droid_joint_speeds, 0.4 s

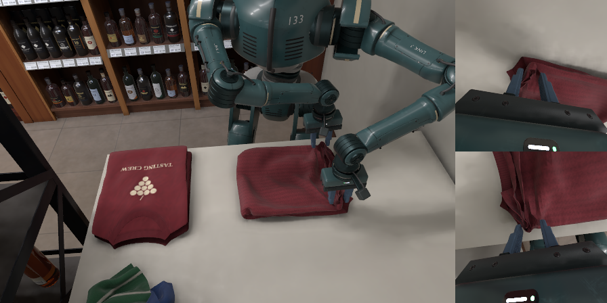R joints 80 -24 -110 95 -101 71 103, 184 185 851, -2 7 -100, 32 -94 -7, 36. L joints 88 55 -112 112 -101 71 78, 400 254 854, -1 5 -100, 31 -95 -5, 33. Torso joints 415. Base. Camera 1011 140 1678, -64 -22 -73, -26 96 -6

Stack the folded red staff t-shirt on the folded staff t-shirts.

[0.00, 0.00, 0.00, 0.00, 0.00, 0.00, 0.00, 0.45, 0.00, 0.00, 0.00, 0.00, 0.00, 0.00, 0.00, 0.46, 0.000, 0.000, 0.000, 0.000]
